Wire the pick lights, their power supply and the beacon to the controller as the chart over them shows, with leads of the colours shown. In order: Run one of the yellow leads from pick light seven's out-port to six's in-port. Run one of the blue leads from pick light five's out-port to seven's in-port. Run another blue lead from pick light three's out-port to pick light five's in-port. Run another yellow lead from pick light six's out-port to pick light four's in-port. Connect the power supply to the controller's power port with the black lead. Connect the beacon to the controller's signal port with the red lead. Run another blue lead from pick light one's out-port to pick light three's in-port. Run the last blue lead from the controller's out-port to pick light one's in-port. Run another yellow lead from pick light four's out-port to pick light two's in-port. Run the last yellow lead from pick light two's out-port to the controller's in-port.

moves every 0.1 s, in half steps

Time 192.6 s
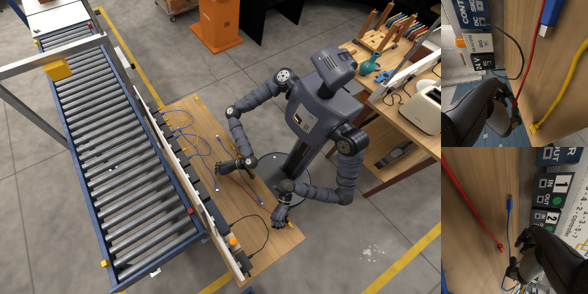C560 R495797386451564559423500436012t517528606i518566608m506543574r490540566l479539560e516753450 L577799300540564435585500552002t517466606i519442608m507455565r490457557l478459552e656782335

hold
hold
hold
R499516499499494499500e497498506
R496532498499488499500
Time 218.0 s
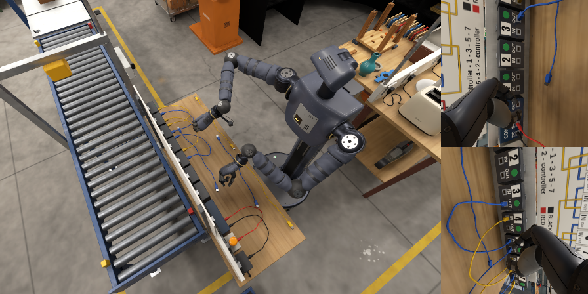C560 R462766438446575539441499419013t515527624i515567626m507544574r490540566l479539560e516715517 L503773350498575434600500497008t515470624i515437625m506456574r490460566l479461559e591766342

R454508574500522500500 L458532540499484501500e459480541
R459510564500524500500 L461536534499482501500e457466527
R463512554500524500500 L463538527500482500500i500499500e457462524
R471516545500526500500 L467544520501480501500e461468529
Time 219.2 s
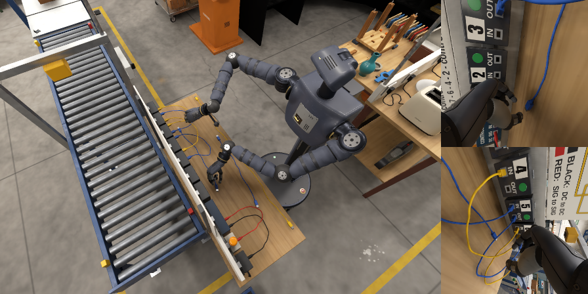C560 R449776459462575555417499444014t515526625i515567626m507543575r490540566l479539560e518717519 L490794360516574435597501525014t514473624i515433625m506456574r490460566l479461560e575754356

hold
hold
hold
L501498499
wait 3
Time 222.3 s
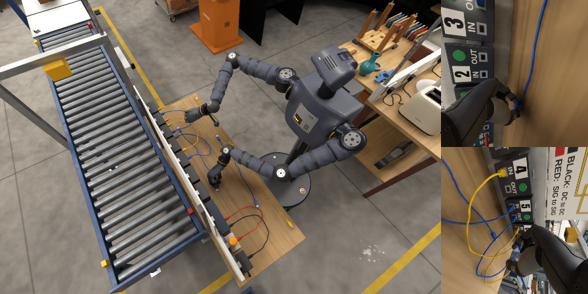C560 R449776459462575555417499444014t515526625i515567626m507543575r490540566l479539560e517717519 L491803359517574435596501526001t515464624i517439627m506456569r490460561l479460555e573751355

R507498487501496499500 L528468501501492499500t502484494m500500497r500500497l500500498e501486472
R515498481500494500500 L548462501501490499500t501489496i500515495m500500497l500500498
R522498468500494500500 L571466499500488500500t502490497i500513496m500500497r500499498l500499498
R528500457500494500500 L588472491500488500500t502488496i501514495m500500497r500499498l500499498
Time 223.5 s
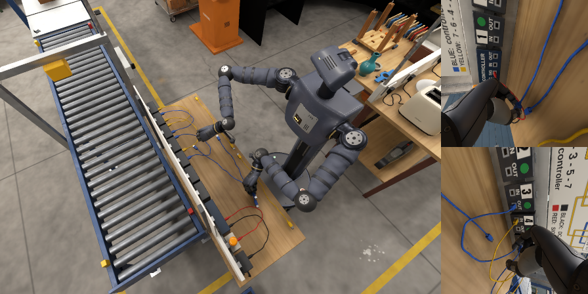C560 R470777425457574551424500435014t515526625i515567626m507543575r490540566l479539560e507721497 L543793342530574440589501546000t515463624i516441626m506455563r490457556l478458551e591740317

R550516419500496500500 L578502431501490499500e565478438
R552520418500496500500 L575504428501492499500t502486495i503514495e574484444
R549526421 L567506428500492497500t501488496i502512496e575484448
R547530425501496499500 L560504429499492499500t501493498i501507498
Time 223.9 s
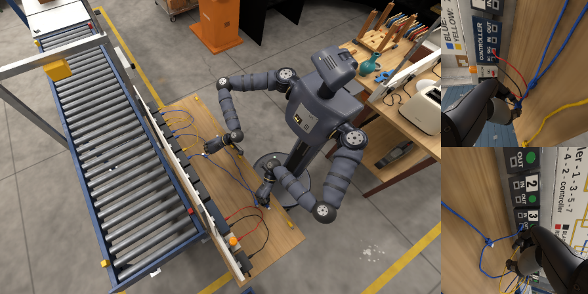C560 R480781409456574550425500434014t515526625i515567626m507543575r490540566l479539560e503726479 L557794328534575443586500551000t515463624i516441626m506455563r490457556l478458551e606736305

R544532430 L550504433500494500500l500500501
R540534437500498500500 L544504442500496500500m500500501r500500501
R534534446499498501500 L537504449499496499500l501500501
R529534453 L531504454499496499500
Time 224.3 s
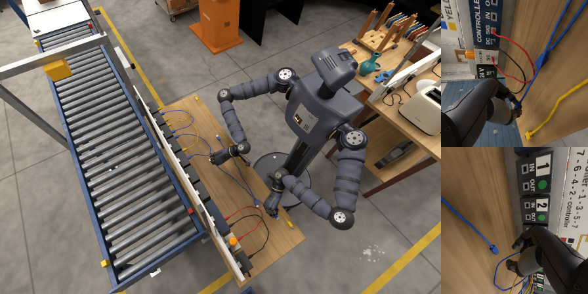C560 R489789394455574549426500432014t515526625i515567626m507543575r490540566l479539560e505733463 L568795314536574444584500554001t515464624i516440626m506455564r490457557l478458552e621733298

R524532458500498500500 L524502461500496500500e539484485
R521528467 L518502469e530482488
R512516480500498500500 L510500482
hold
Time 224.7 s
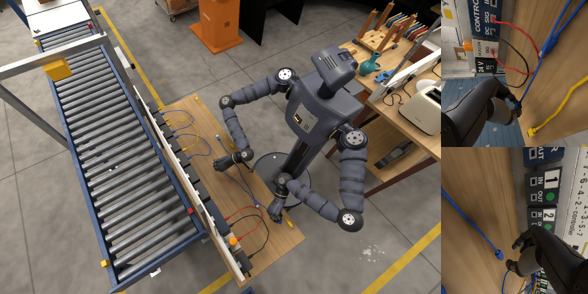C560 R493794388454574549427501431014t515526625i515567626m507543575r490540566l479539560e507737455 L571795308537574444583500555001t515464625i516440626m506455564r490457557l478458552e627730295

hold
hold
hold
hold
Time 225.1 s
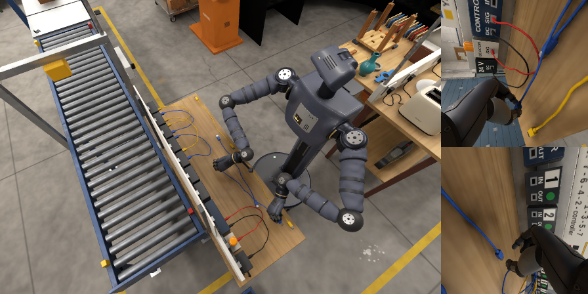C560 R493794388454574549427501431014t515526625i515567626m507543575r490540566l479539560e507737455 L571795309537574444583500555001t515464625i516440626m506455564r490457557l478458552e627730295

hold
L500500500
hold
hold
hold
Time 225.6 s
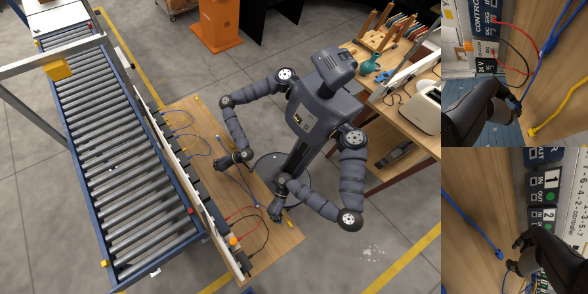C560 R493794388454574549427501431014t515526625i515567626m507543575r490540566l479539560e507737455 L571795308537574444583500555001t515464625i516440626m506455564r490457557l478458552e627730295

hold
hold
hold
hold
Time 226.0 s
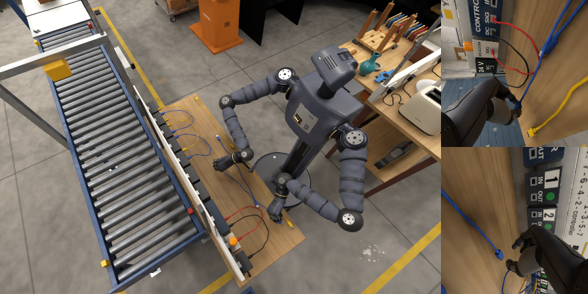C560 R493794388454574549427501431014t515526625i515567626m507543575r490540566l479539560e507737455 L571795308537574444583500555001t515464625i516440626m506455564r490457557l478458552e627730295

hold
Lt502491497
hold
hold
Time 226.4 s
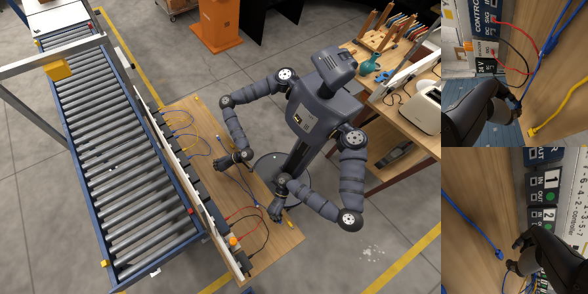C560 R493794388454574549427501431014t515526625i515567626m507543575r490540566l479539560e507737455 L571795308537574444583500555001t515463624i516440626m506455564r490457557l478458552e627730295

hold
hold
hold
hold
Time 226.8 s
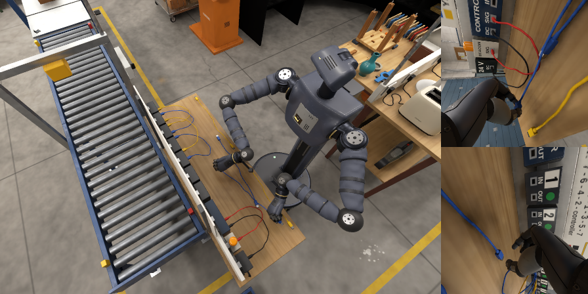C560 R493794388454574549427501431014t515526625i515567626m507543575r490540566l479539560e507737455 L571795308537574444583500555001t516463624i516440626m506455564r490457557l478458552e627730295

hold
hold
hold
hold
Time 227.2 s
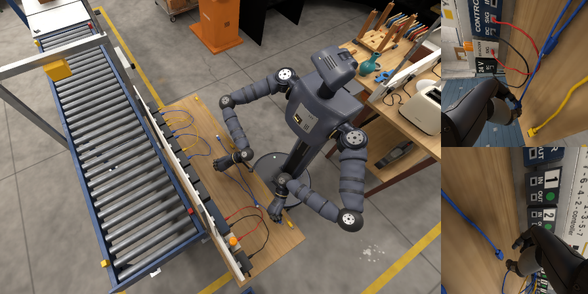C560 R493794388454574549427501431014t515526625i515567626m507543575r490540566l479539560e507737455 L571795308537574444583500555001t516463624i516440626m506455564r490457557l478458552e627730295

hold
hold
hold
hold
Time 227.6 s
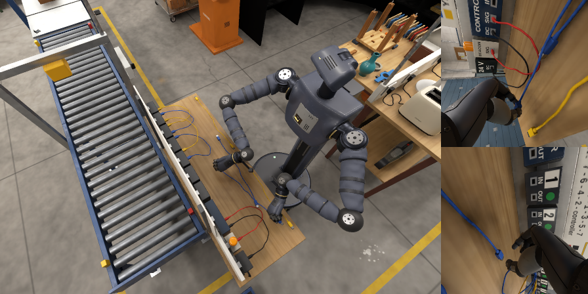C560 R493794388454574549427501431014t515526625i515567626m507543575r490540566l479539560e507737455 L571795308537574444583500555001t516463624i516440626m506455564r490457557l478458552e627730295

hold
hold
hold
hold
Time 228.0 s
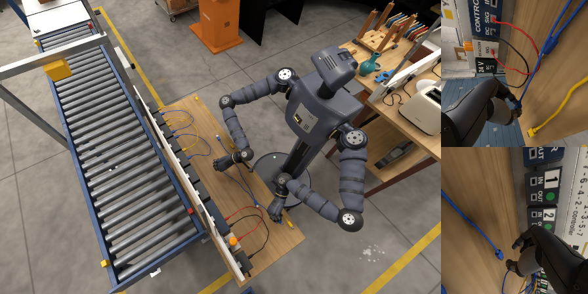C560 R493794388454574549427501431014t515526625i515567626m507543575r490540566l479539560e507737455 L571795308537574444583500555001t516463624i516440626m506455564r490457557l478458552e627730295

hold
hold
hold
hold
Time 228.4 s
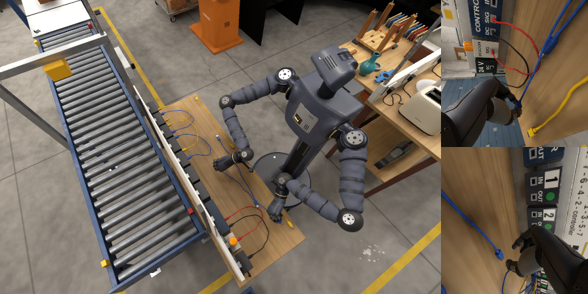C560 R493794388454574549427501431014t515526625i515567626m507543575r490540566l479539560e507737455 L571795308537574444583500555001t516463624i516440626m506455564r490457557l478458552e627730295

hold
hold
R497516506500498500500 Lt500492498
R494532511499496501500e500506511
R494538511
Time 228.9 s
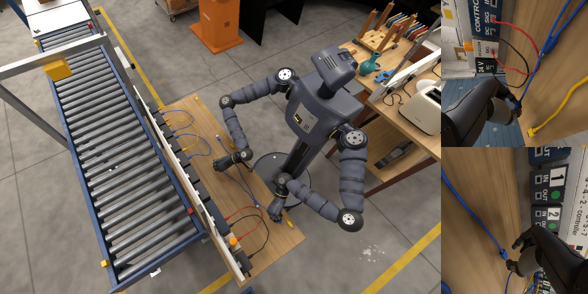C560 R492798389453574548428500430014t515526625i515567626m507543575r490540566l479539560e507738457 L571795308537574444583500555001t515464625i516440626m506455564r490457557l478458552e627730295

R496534507497498500500
R498530504
R500522503
hold
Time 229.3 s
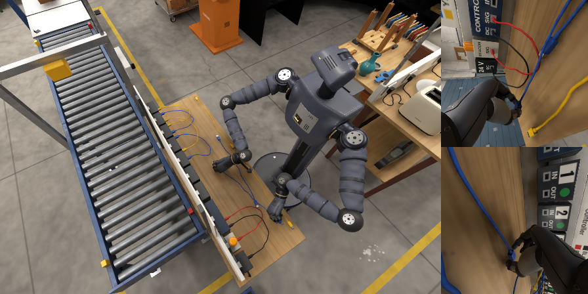C560 R492804390453574547429499430014t514526625i515567626m507543575r490540566l479539560e508741458 L571795308537574444583500555001t515464625i516440626m506455564r490457557l478458552e627730295

R500504500t501500500
Rt502506500i501495500
Rt501506500i501494500
Rt501506500i501493500
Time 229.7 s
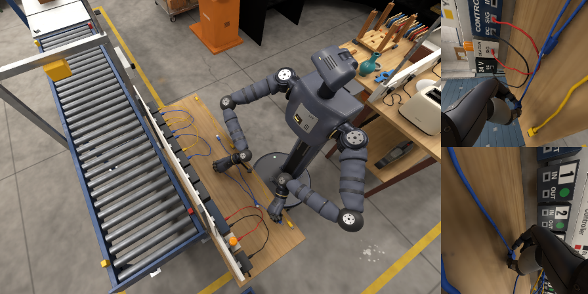C560 R492804390453574547429499430009t514530625i515565626m507543574r490540566l479539560e508741457 L571795308537574444583500555001t515464625i516440626m506455564r490457557l478458552e627730295

Rt501506500i501492500
Rt501505500i501491499
Rt501506500i502490499 Lt503492497
Rt500502500
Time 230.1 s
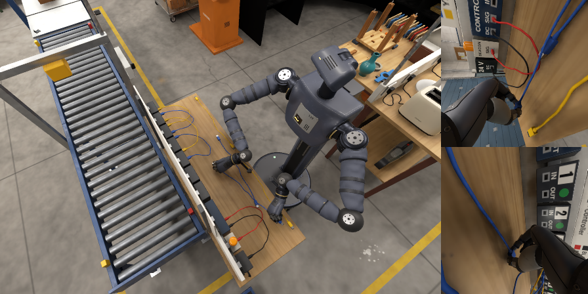C560 R491804390452574547429499430004t514534625i515562627m507543574r490540566l479539560e508741457 L571795308537574444583500555001t516463624i516440626m506455564r490457557l478458552e627730295

Rt501507498i502488497m500500499r500500499l500500499
Rt502513495i503483494m500500497r500500497l501500497
Rt502517493i504479492
Rm500500497r500500497l501501497 Lt500492498
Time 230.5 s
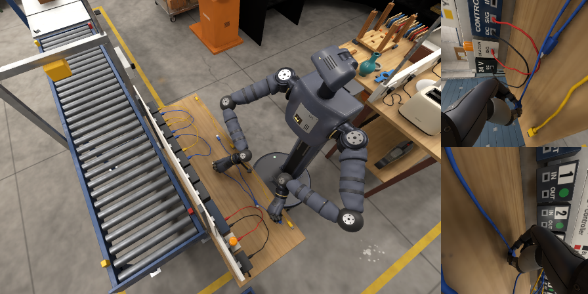C560 R491804390452574547429499430002t515536624i516561627m507543572r490540564l479539557e508741457 L571795308537574444583500555001t517463624i516440626m506455564r490457557l478458552e627730295

Rt502517494i504479492m500500497r500500497l501500497
Rt502516495i503478492m500500497l500500498
R503498503m500500497r500500497l500500498
R504486502
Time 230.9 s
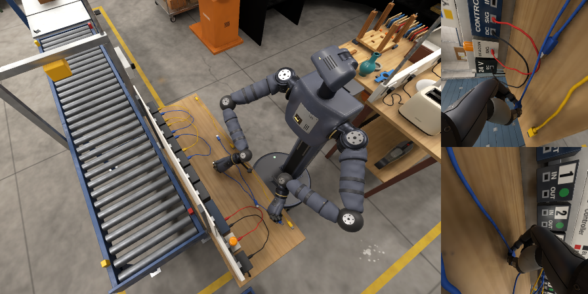C560 R492803390453575547429499430002t515534625i515560626m507544568r491540560l479539554e508741458 L571795308537574444583500555001t516464624i516440626m506455564r490457557l478458552e627730295

R501468499t502515495i503482494m500500497r500500497l500501498
R503458497t501511497i502488496m500500497l500501498
R507458496t501509498i502490497m500500497r499501498
R507464493t502510497m500501498l500501499e495480491
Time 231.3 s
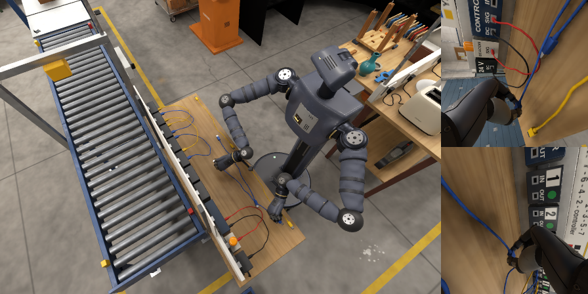C560 R493795389453575547429499430003t514533625i516560626m507544565r490541558l479541552e507738458 L571795309537574444583500555001t516464624i516440626m506455564r490457557l478458552e627730295

R506478494r499502499
hold
hold
hold
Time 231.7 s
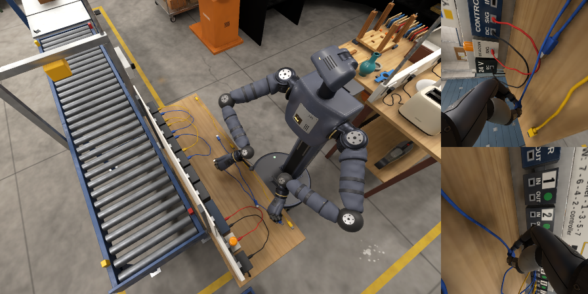C560 R493793389453575547429499430003t515534625i516560627m507545564r490542557l478541552e507736457 L571795308537574444583500555001t516464624i516440626m506455564r490457557l478458552e627730295

hold
hold
hold
R500490500500496500500 L499482501500504500500
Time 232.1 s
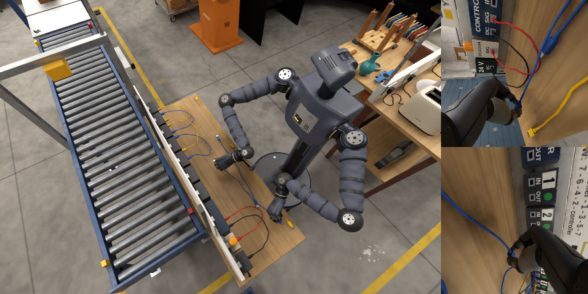C560 R493793389453575547429499430003t515534625i516560627m507545564r490542557l478541552e507736457 L571795308537574444583500555001t516464624i516440626m506455564r490457557l478458552e627730295

R500478500500490500500 L497462503500510500500
R500466503500486500500 L491444508501518501500
R501460504500482500500 L483432514501524501500
R497454506500478500500 L471422522501528501500
